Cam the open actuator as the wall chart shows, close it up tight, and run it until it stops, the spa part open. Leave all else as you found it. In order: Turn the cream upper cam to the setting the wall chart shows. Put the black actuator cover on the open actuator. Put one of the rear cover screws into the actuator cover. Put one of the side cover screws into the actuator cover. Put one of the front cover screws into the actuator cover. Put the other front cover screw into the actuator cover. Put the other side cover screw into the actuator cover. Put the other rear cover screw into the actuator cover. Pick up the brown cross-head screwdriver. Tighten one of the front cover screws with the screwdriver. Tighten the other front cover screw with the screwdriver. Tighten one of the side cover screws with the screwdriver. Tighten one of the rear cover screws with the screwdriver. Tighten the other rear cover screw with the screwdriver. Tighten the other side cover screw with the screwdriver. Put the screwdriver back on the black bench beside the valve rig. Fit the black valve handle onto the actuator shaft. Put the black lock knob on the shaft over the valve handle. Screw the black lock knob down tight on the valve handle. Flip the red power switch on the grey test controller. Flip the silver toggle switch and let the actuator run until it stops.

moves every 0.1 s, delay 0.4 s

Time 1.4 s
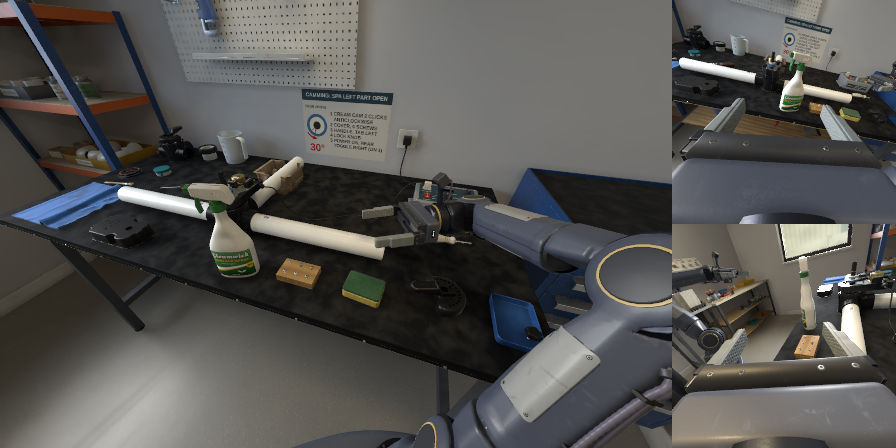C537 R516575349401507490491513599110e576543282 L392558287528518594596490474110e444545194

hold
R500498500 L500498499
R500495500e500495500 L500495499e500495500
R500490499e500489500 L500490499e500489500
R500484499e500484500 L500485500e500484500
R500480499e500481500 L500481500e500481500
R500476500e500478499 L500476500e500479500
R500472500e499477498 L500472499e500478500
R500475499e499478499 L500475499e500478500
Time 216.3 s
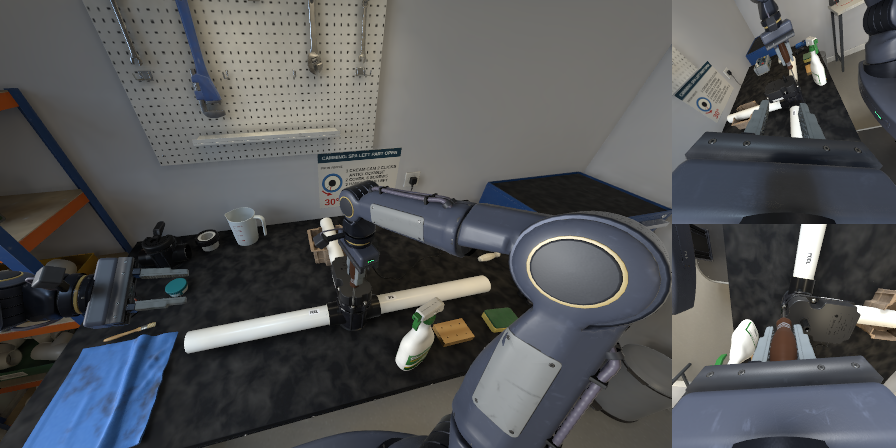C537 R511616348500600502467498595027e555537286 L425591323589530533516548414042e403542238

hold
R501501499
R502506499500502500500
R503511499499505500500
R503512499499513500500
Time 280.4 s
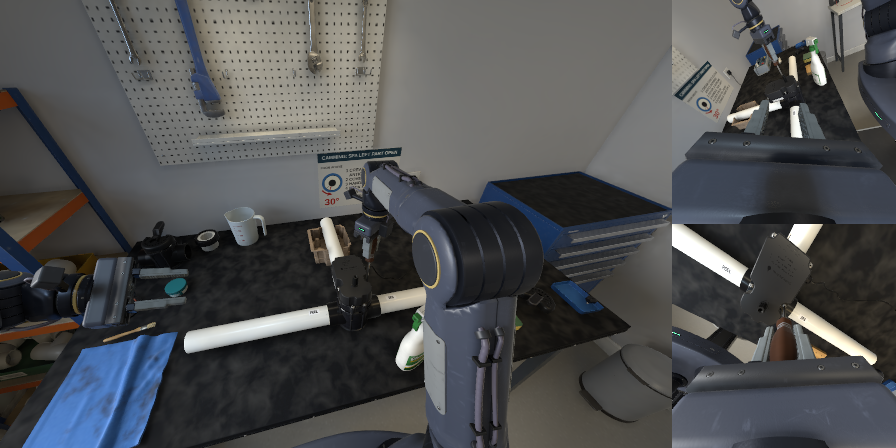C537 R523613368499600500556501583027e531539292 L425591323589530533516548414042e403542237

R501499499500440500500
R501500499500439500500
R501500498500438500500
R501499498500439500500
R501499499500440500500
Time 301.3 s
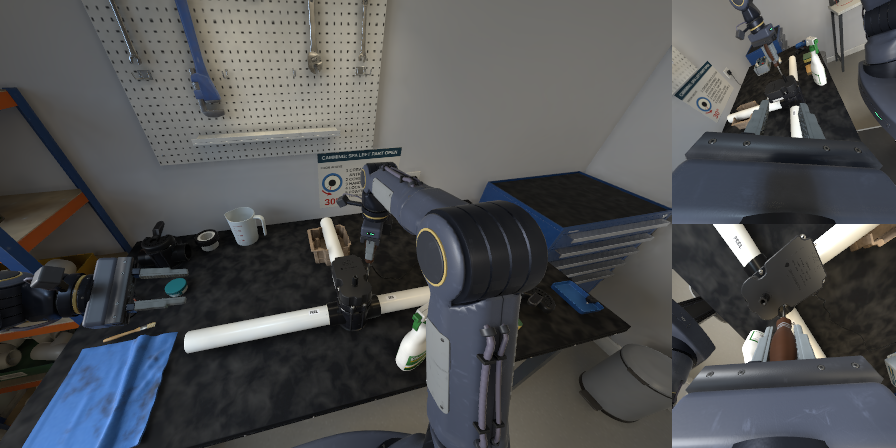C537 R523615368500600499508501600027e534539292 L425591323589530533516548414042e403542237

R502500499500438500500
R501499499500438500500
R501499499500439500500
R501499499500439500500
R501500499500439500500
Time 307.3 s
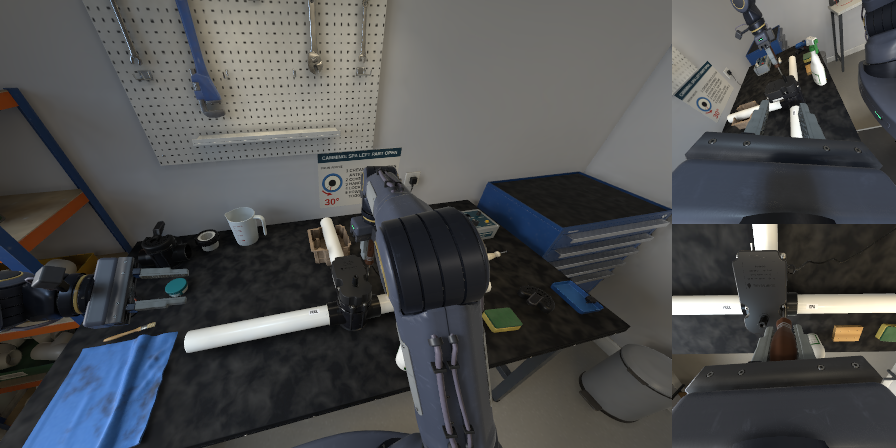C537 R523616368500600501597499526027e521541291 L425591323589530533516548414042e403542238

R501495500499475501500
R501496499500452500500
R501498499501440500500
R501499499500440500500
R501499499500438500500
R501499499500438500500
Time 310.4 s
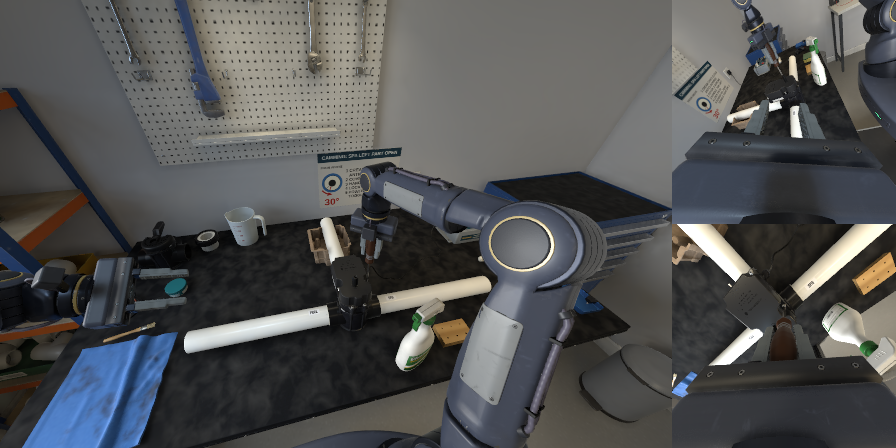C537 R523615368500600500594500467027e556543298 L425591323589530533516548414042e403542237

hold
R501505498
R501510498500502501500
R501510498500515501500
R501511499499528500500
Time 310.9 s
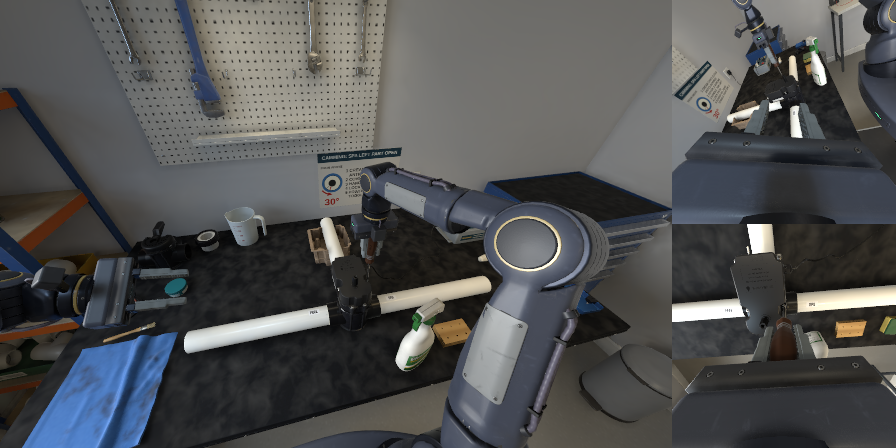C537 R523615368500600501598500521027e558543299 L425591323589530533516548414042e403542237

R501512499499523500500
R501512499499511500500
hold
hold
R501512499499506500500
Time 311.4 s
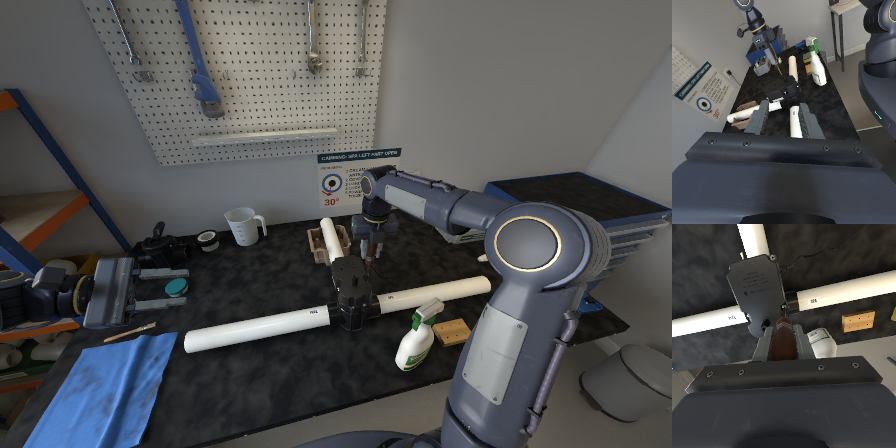C537 R523617369500600501600500502027e557543299 L425591323589530533516548414042e402542238

R501512499499512500500
R501512499499520501500
R502512499499526501500
R501512498499530501500
R501512498499531500500
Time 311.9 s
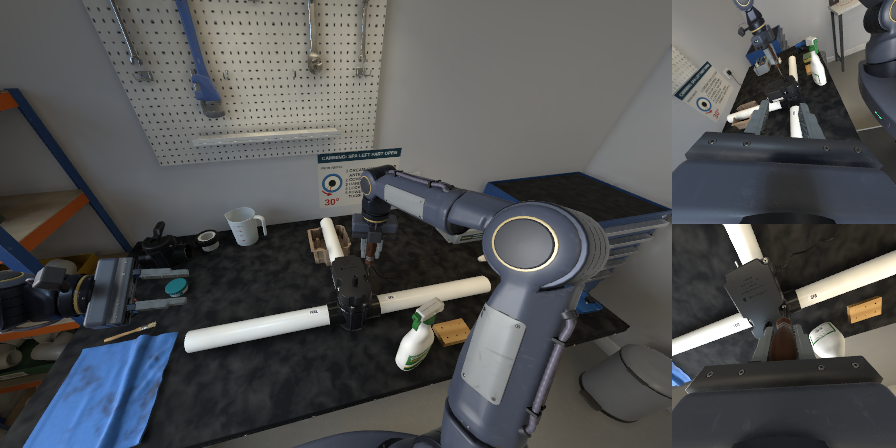C537 R523617369500600501600500491027e557543299 L425591323589530533516548414042e403542238

R501512498498531500500
R502512498498531501500
R501512498498531501500
R501512498498530500500
R501512498498530500500
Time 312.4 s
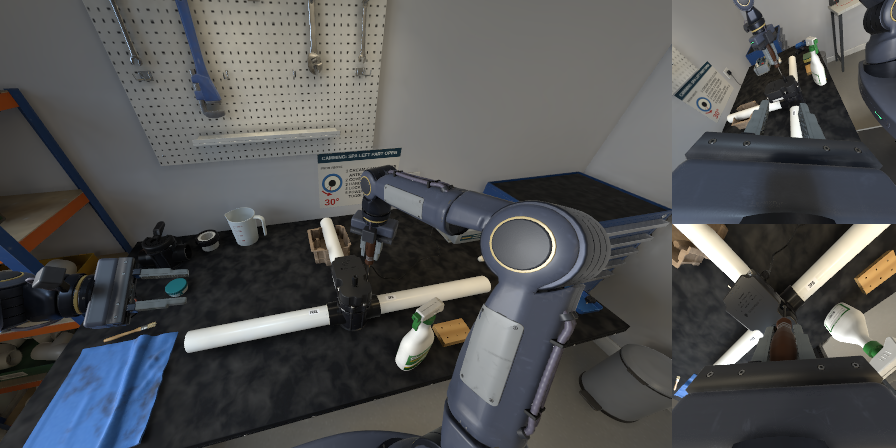C537 R523617368500600502587501450027e556542298 L425591323589530533516548414042e402542238

R501500500500500500500
hold
hold
hold
hold
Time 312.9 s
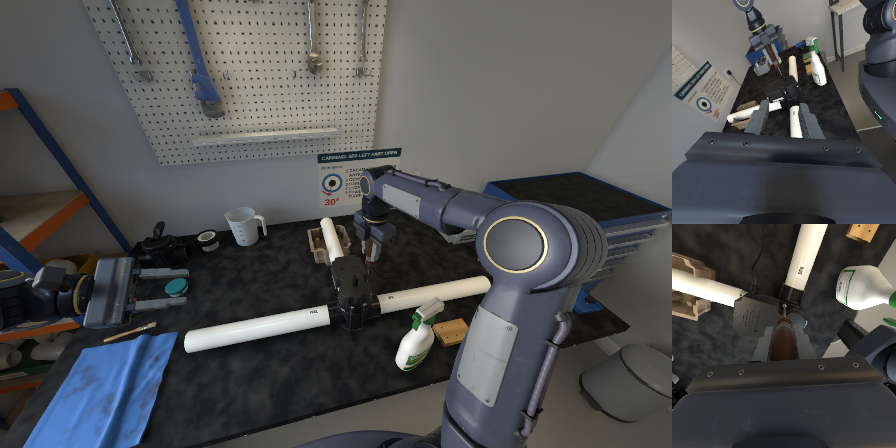C537 R523617368500600501551501414027e554542297 L425591323589530533516548414042e403542238

R501501499
R501506499500502500500
R502511498500505500500
R502512498500513500500
R502512499499522500500
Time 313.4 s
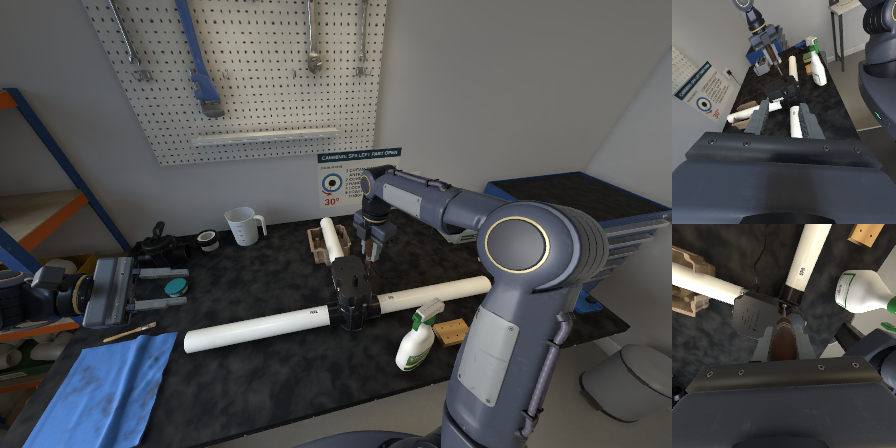C537 R523617368500600501559501419027e554542297 L425591323589530533516548414042e403542238

R502512499498528500500
R502512499498528500500
R502512498499519500500
R502512498499509499500
hold
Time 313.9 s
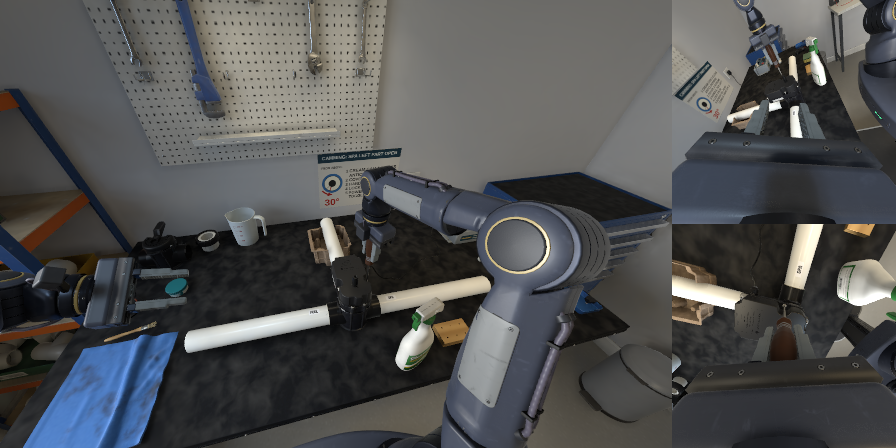C537 R523617368500600502546502411027e554542297 L425591323589530533516548414042e403542238

hold
R502497499499501500500
R501482500500499500500
R499466504501492500500
R497459509501482500500
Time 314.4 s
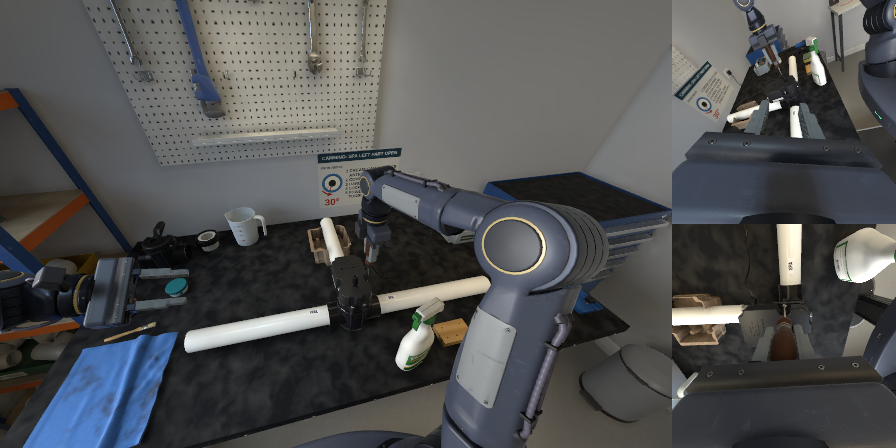C537 R523617368500600502523502403027e553541297 L425591323589530533516548414042e403542238

R495474518500467499500
R494490528499454499500
R493500533499447499500
R493501533500445500500
R493501530500445500500
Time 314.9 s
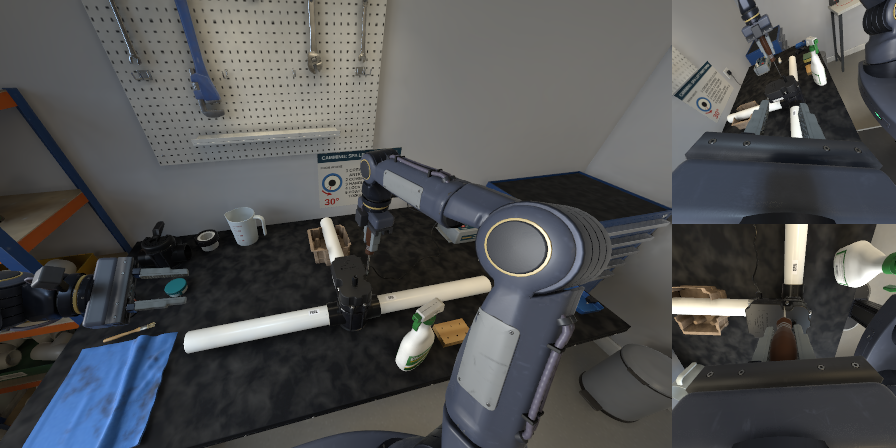C537 R522606370500600503535503406027e553541296 L425591323589530533516548414042e403542238

R494502528500448500500
R496508522500462500500
R498515514500478500500
R500515505501491500500
R500512500
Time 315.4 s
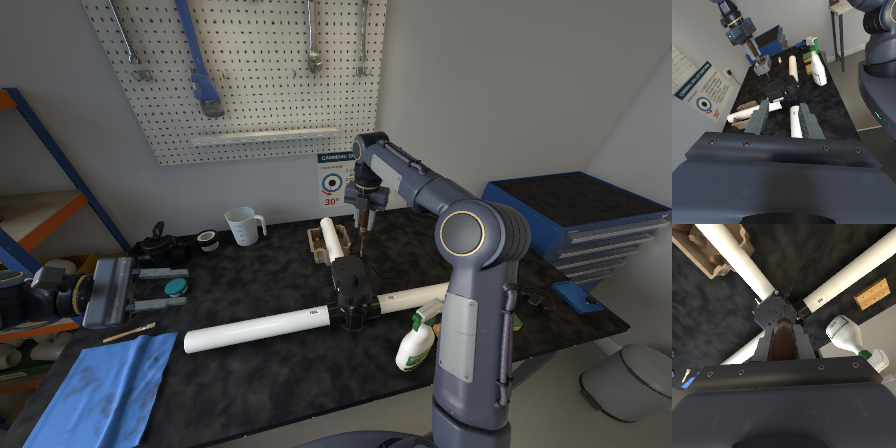C537 R518604387500600500598500480027e546554316 L425591323589530533516548414042e403542237

R500506499
hold
hold
hold
hold
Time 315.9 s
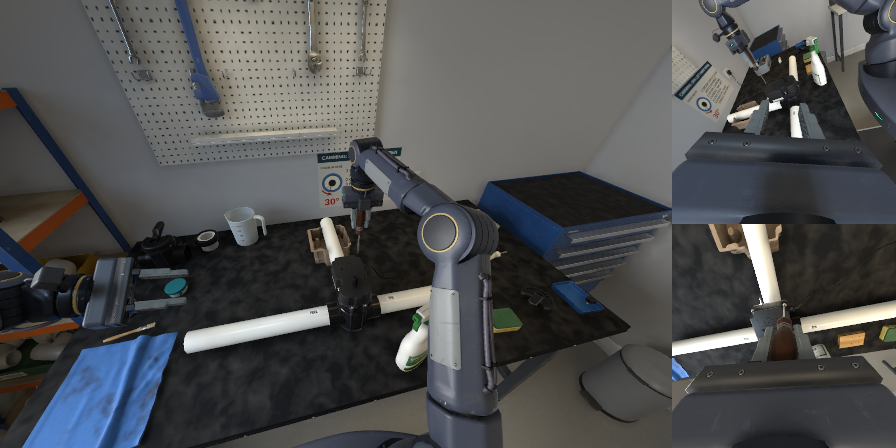C537 R517610393500600501600500509027e546557319 L425591323589530533516548414042e403542237

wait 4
R502504498499500500500
R502509498
R502512498
R501510499500503501500
R501508499500524501500
R501508499499547500500
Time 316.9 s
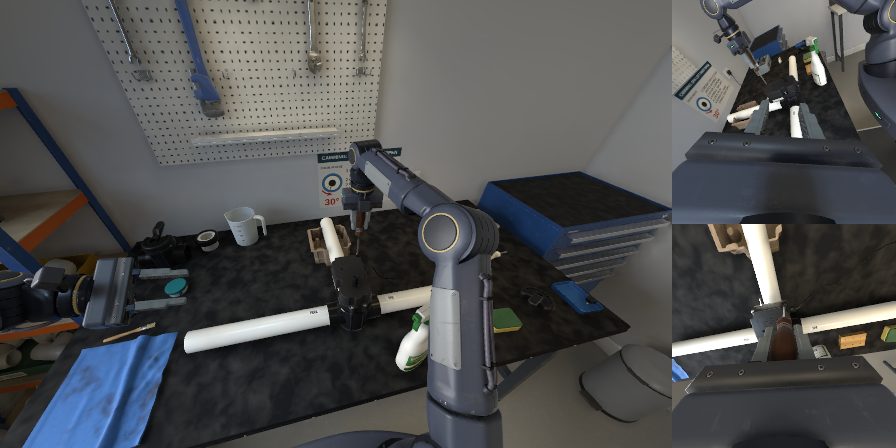C537 R517611393500600500600500509027e546557319 L425591323589530533516548414042e403542237

R500508499499560500500
R500508499499561500500
R501508499499563500500e488496496
R501508498499563500500
R501508498499562500500
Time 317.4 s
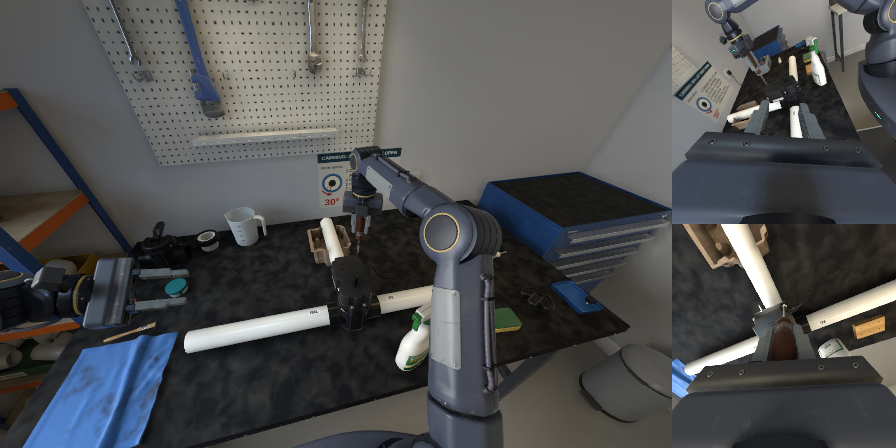C537 R518614393498600501597502476027e546557319 L425591323589530533516548414042e403542238

R501508498499563500500
R501508498499563500500
R501508498498562500500
R502508498498563500500
R502508498498563500500
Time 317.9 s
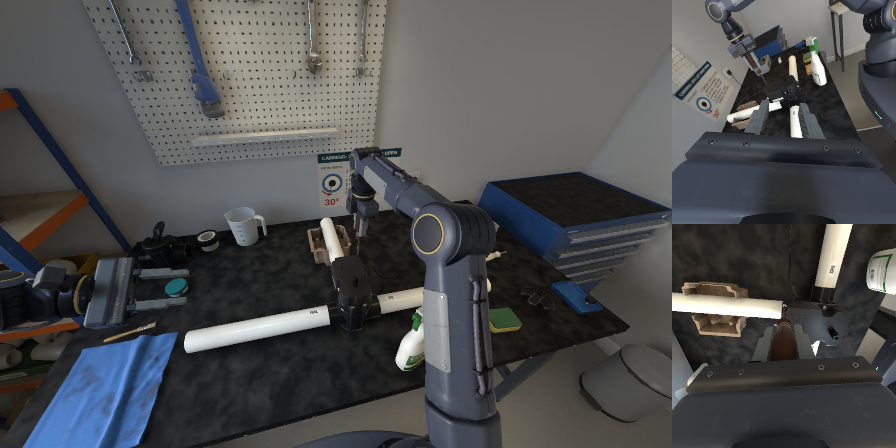C537 R518614393499600502525502403027e541554317 L425591323589530533516548414042e403542238

R502508498499564500500
R502508498499563500500
R501508498498563500500
R501508498498562500500
R501508498498563500500
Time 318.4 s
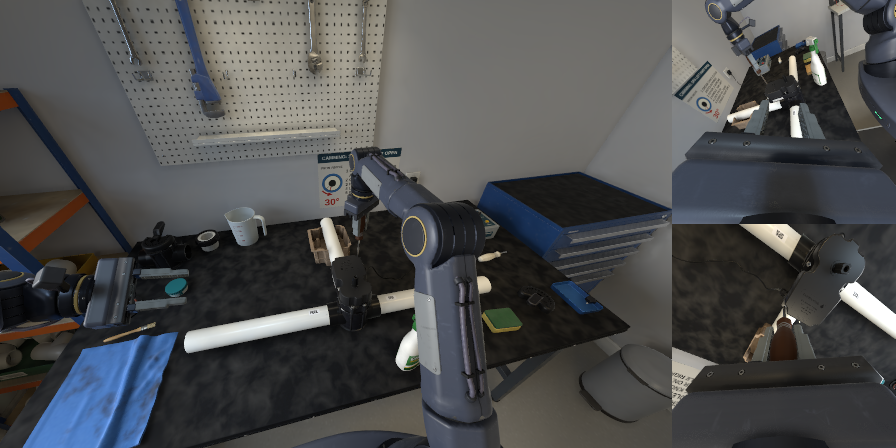C537 R518614393500600502425501434027e537553316 L425591323589530533516548414042e403542238

R501508497499562500500
R501508497498562500500e484504500
R501508498498563500500
R501508498498563500500
R501508498498564500500
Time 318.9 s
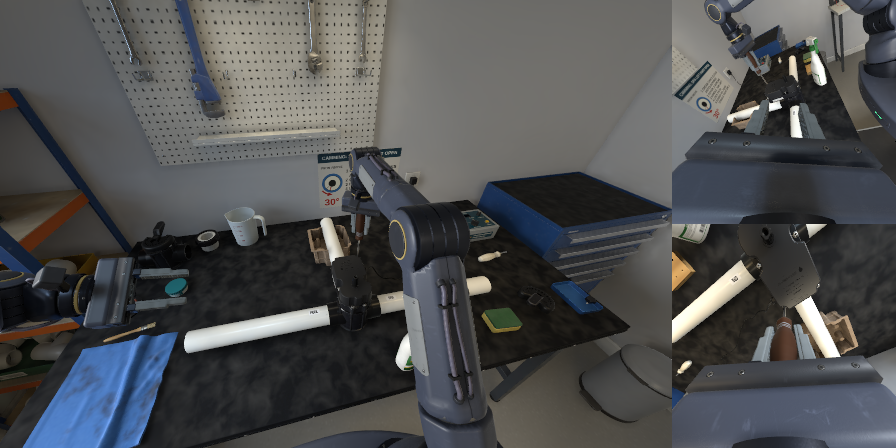C537 R518615393500600501412500547027e530553315 L425591323589530533516548414042e403542238

R501508498498563500500
R501508498498563500500
R501508498498563500500
R501508498498562500500
R500508498498562500500
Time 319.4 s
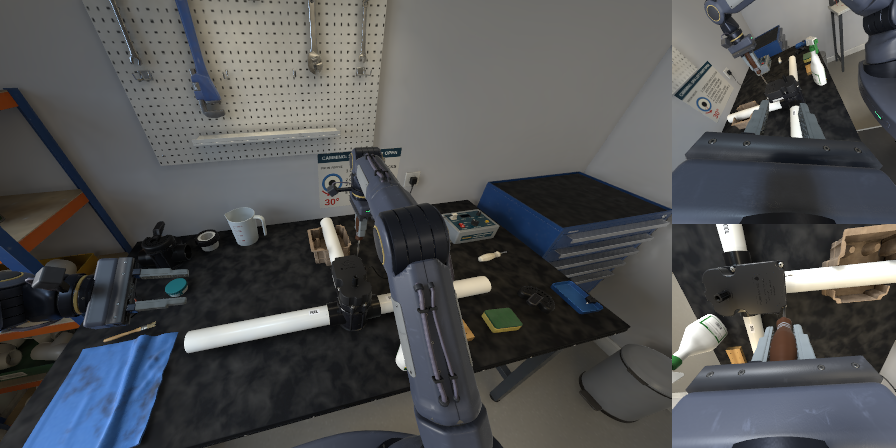C537 R518615393500600501491499600027e525554314 L425591323589530533516548414042e403542238

R500508498499558500500
R500508498499538500500
R501508498
R501508498498504500500
hold
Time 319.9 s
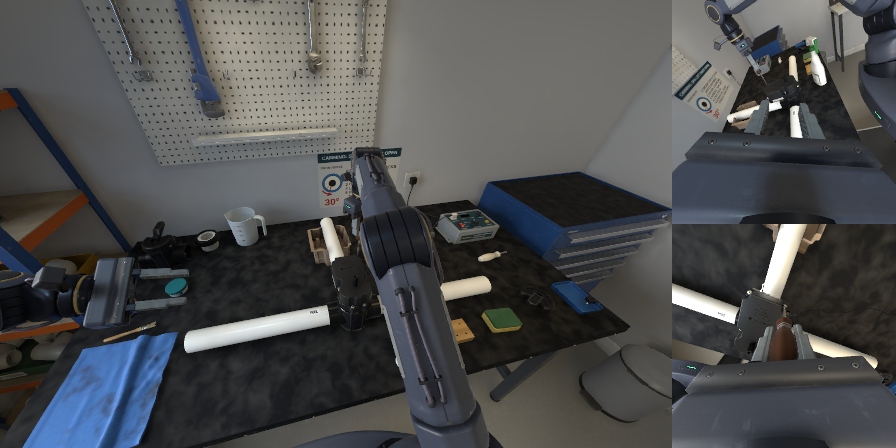C537 R518615393499600501590501544027e518556314 L425591323589530533516548414042e403542238

hold
R501502499499500500500
R501496500499496500500
R501495500499476500500
R501496499500453500500e505500502
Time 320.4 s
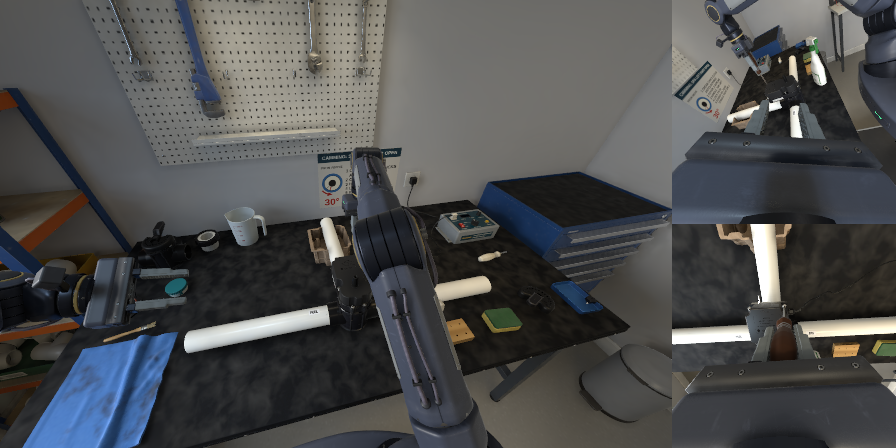C537 R518615393499600501598501522027e518556314 L425591323589530533516548414042e403542238

R501498498500441500500
R501498498500441500500
R501499498500440500500
R501499499500438500500
R501500499500438500500
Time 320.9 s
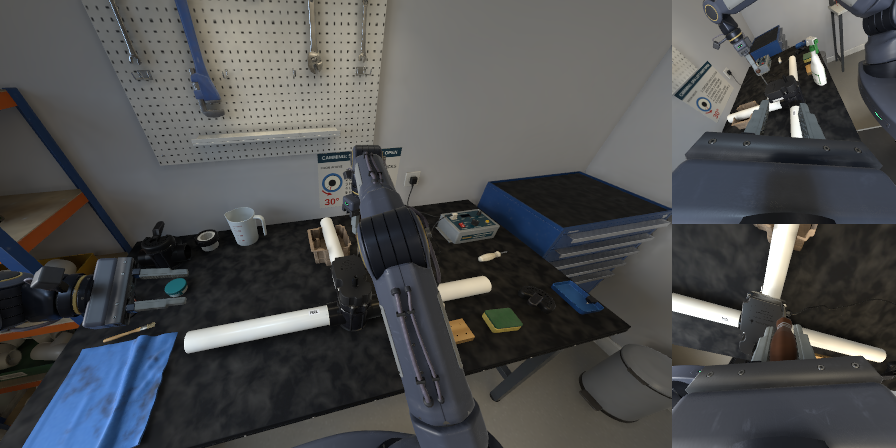C537 R518613393499600499571501570027e520556315 L425591323589530533516548414042e403542237

R501499499500440500500
R502499499500440500500
R501499499500440500500
R501499499500440501500
R501499499500440501500
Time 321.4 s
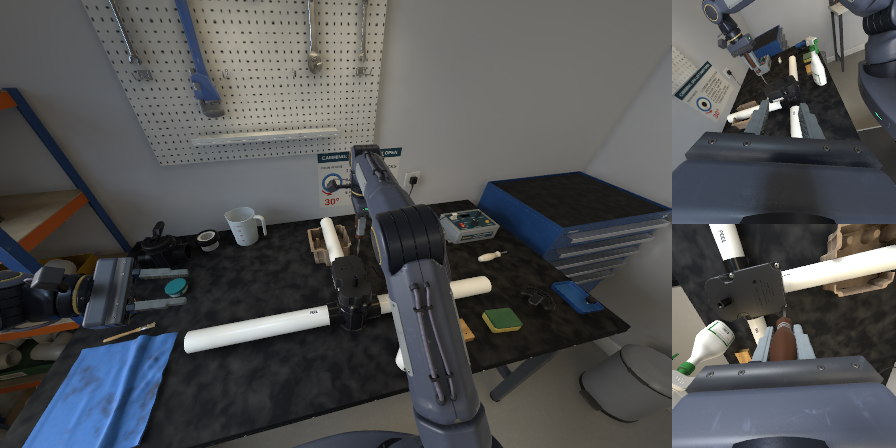C537 R518613393501600499470501595027e526555315 L425591323589530533516548414042e403542237

R501499499500440500500
R501500499500440500500
R501500499500440500500
R501499499500438500500e507500502
R500499499500439500500
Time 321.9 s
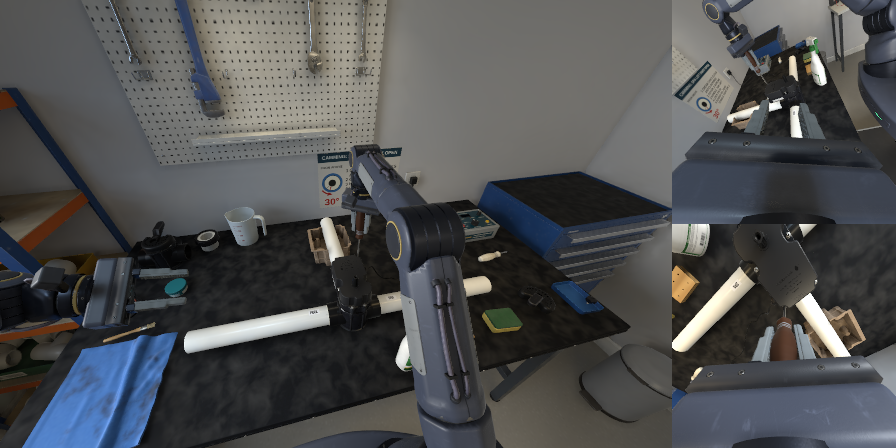C537 R518613393501600500401501516027e531554315 L425591323589530533516548414042e403542237

R500499499500440500500
R501500499500439500500
R501499499500441500500
R500499499500439500500
R500499499501440501500
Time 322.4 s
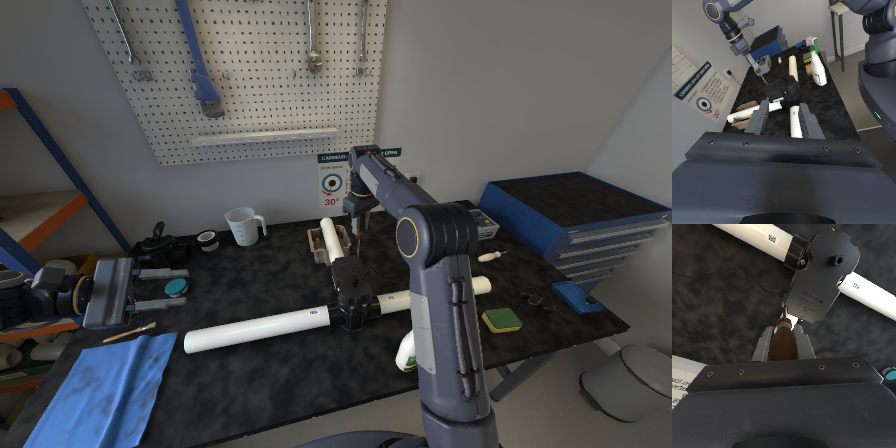C537 R518614393501600500432501426027e535554316 L425591323589530533516548414042e403542237

R500499499500439501500
R501499499500440500500
R501500499500439500500
R500499499501439500500
R501499499501440500500
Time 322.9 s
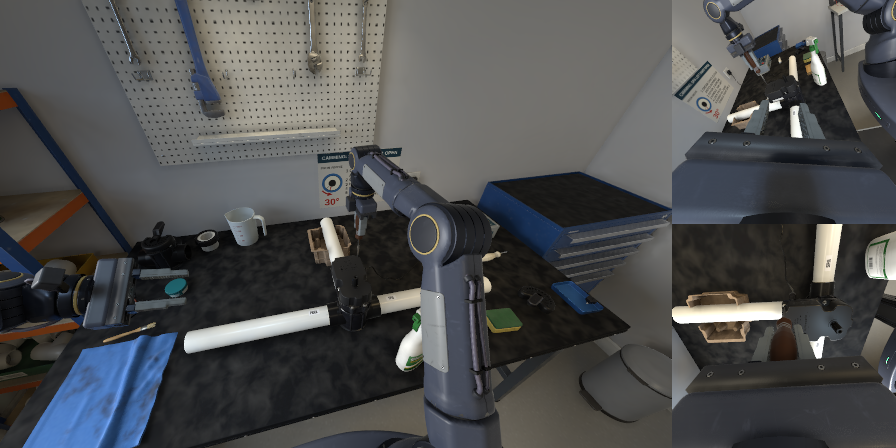C537 R518614393499600501534501406027e541555317 L425591323589530533516548414042e403542237

R500499498500444500500
R501500498500464500500
R501499499500486500500
R501499499
hold
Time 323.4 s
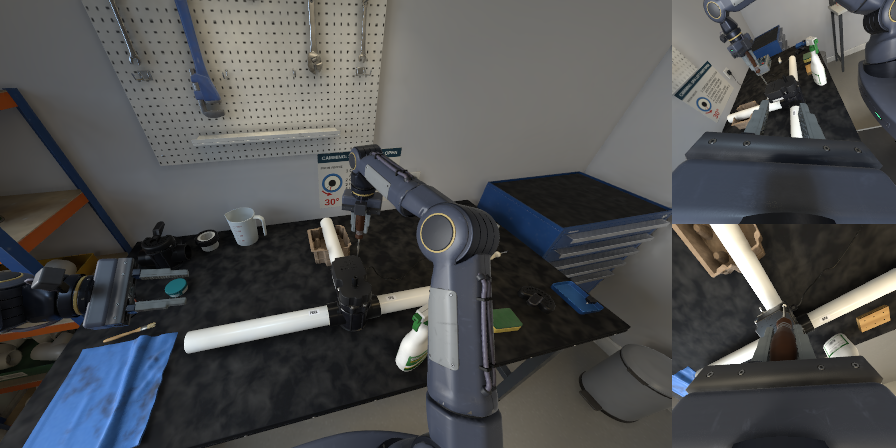C537 R518614393499600500599501487027e545556319 L425591323589530533516548414042e403542237

hold
R500503498
R500508498500504500500
R500508499500524500500
R500508499499547501500e491499499
R500509499499560501500
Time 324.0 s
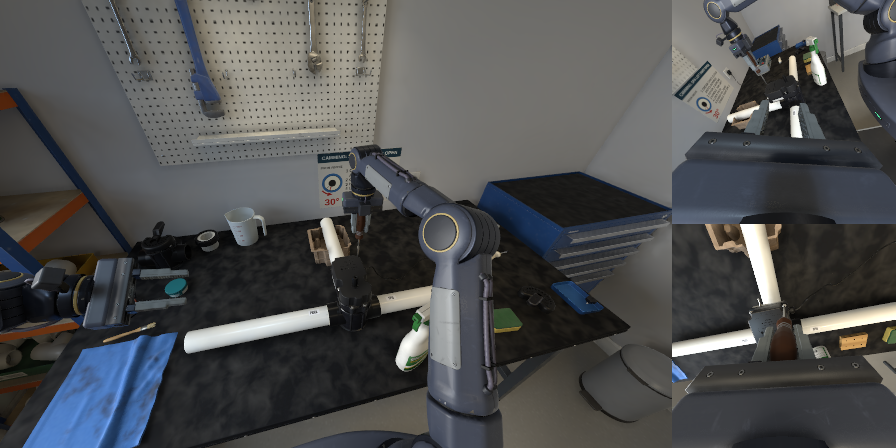C537 R518614393499600500600501509027e546557319 L425591323589530533516548414042e403542237

R500509499499562500500
R500509499499562500500
R501509499499562500500
R501509498499563501500
R501509498499562501500
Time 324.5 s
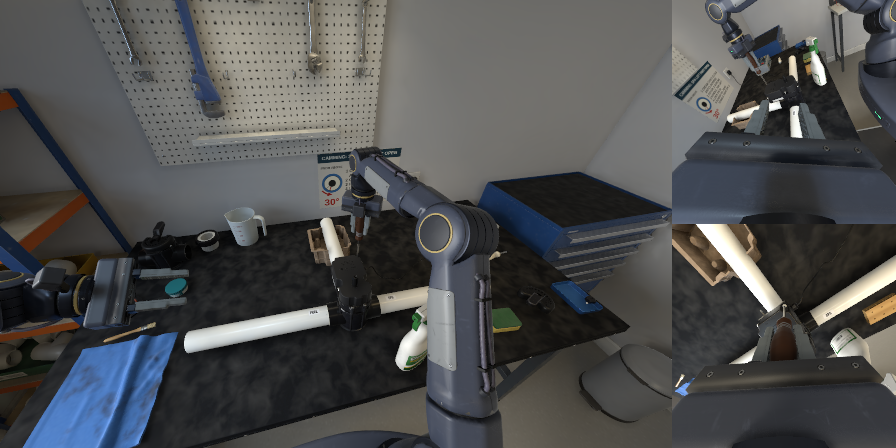C537 R517615393499600501585501447027e543555318 L425591323589530533516548414042e403542238

R501509498499563500500
R501509498498562500500
R501509498498562500500
R501509498499561500500
R501509498499562500500
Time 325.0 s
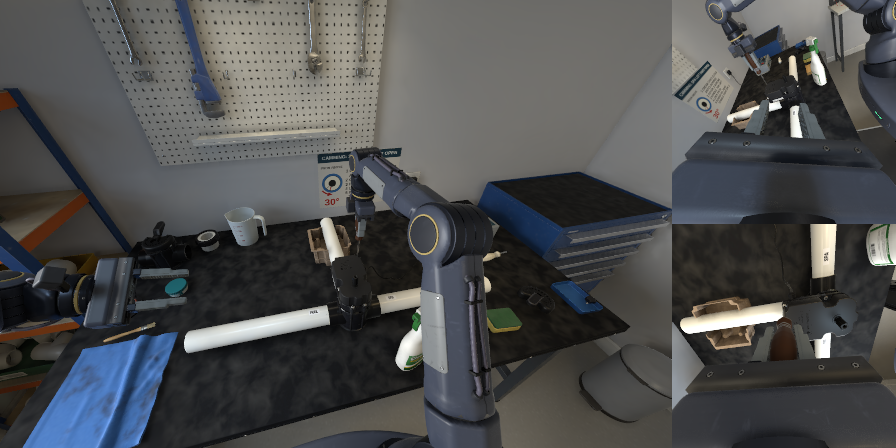C537 R517615393500600502501502400027e540554317 L425591323589530533516548414042e402542238

R502509498498562501500e485502500
R502509498498564501500e485503500
R501509498498562500500
R501509497498562500500
R501509497498562500500
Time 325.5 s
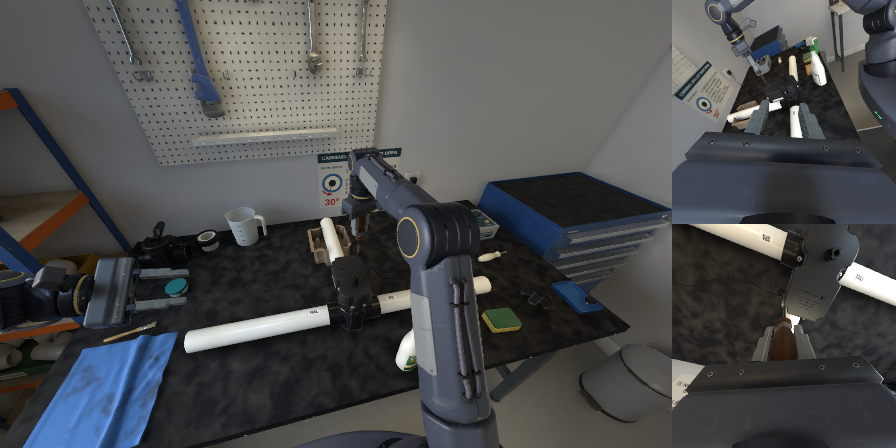C537 R518615393501600502407501463027e533553315 L425591323589530533516548414042e403542238

R501509497498563500500
R501509497498563500500
R501509497498562500500
R501509497498562500500
R500509498498563500500
